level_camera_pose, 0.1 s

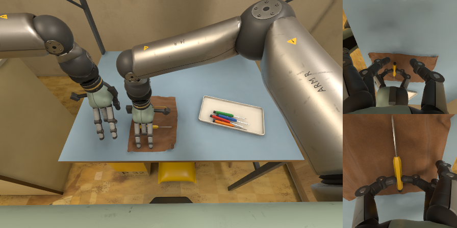R -99 555 318, 0 100 -6, 0 -6 -100, 7, tips 0 -15 129, 23 83 143, 0 10 131, -23 82 143. L -210 480 336, 14 99 0, -1 0 100, 43, tips 0 32 145, 23 -103 129, 0 -29 147, -23 -103 129. Base. Camera 573, 0 82 57, 100 0 0
R475639330500600494500494400007t500500500i500500500m500500500r500500500 L448620334514599500499500600043t500500500i500500500m500500500r500500500 B500500500

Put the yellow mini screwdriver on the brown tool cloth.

R475640329500600494500494400000t500503499m500495497 L448620334514599500499500600044i500501501
